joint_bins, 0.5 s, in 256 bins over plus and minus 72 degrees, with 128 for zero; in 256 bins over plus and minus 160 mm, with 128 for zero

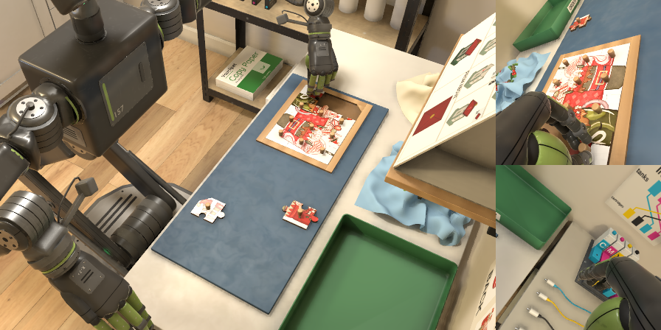R joints 81 79 -43 99 -97 93 -163, 440 -448 227, 0 0 -100, 100 0 0, 96, tips 15 -12 123, 21 106 124, 4 106 125, -13 107 122, -28 104 102. L joints 91 89 -94 102 120 -59 -45, 405 380 38, -2 -8 -100, -63 78 -5, 6, tips 15 -36 124, 24 -56 126, 6 -57 125, -10 -41 63, -21 -40 57. Torso joints 280. Base. Camera 792 -642 1010, -32 55 -77, 86 50 0

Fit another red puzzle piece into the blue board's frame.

128 128 128 128 128 128 128 255 128 128 128 128 128 128 128 128 128 128 128 128 128 128 128 127 128 128 128 128 129 127 6 128 128 128 128 128 128 128 128 128 128 128 128 128 128 128 128 128 128 128
